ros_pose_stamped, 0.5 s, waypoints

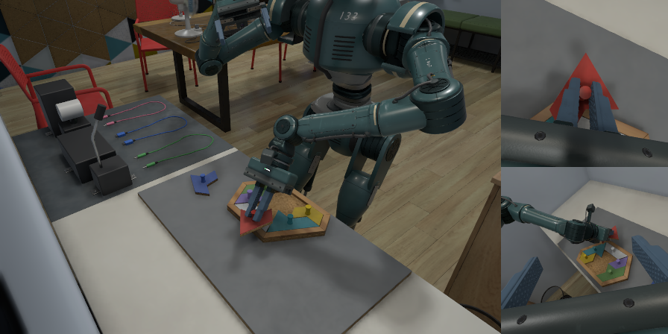R 355 -79 409, 44 80 -41, 81 -55 -20, 110. L 556 183 92, 64 12 -76, 18 -98 0, 13. Base. Camera 953 653 653, -52 -63 -57, -76 65 -2
right_pose: {position: {x: 0.3549, y: -0.0792, z: 0.4091}, orientation: {x: -0.767, y: -0.341, z: -0.434, w: 0.326}}
right_gripper: {position: 0.1100}
left_pose: {position: {x: 0.5556, y: 0.1827, z: 0.0916}, orientation: {x: -0.935, y: -0.083, z: -0.342, w: 0.032}}
left_gripper: {position: 0.0129}
base: {forward: 0.0000, left: 0.0000, turn_left: 0.000}

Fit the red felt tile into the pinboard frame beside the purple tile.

right_pose: {position: {x: 0.3549, y: -0.0792, z: 0.4092}, orientation: {x: -0.767, y: -0.341, z: -0.434, w: 0.326}}
left_pose: {position: {x: 0.4869, y: 0.1473, z: 0.0904}, orientation: {x: -0.890, y: -0.300, z: -0.326, w: 0.106}}
left_gripper: {position: 0.0003}
base: {forward: -0.0002, left: 0.0000, turn_left: 0.000}
